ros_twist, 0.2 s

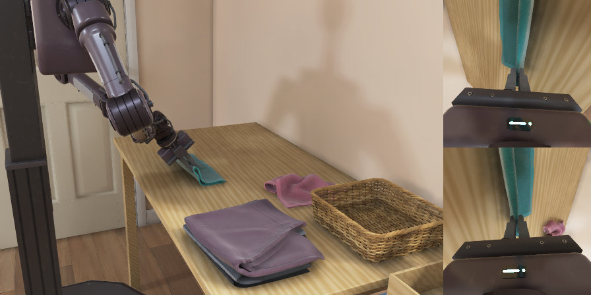R 390 -115 64, 61 2 -79, 79 3 61, 6. L 379 124 63, 61 2 -79, -79 -3 -61, 5. Base. Camera -92 -1454 623, 38 87 -33, 92 -40 1

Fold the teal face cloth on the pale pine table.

right_twist: {linear: {x: -0.053, y: -0.004, z: -0.067}, angular: {x: 0.00, y: -0.15, z: 0.00}}
right_gripper: {position: 0.005}
left_twist: {linear: {x: -0.052, y: -0.003, z: -0.064}, angular: {x: 0.00, y: -0.15, z: 0.00}}
left_gripper: {position: 0.000}
cmd_vel: {linear: {x: 0.000, y: 0.000}, angular: {z: 0.00}}
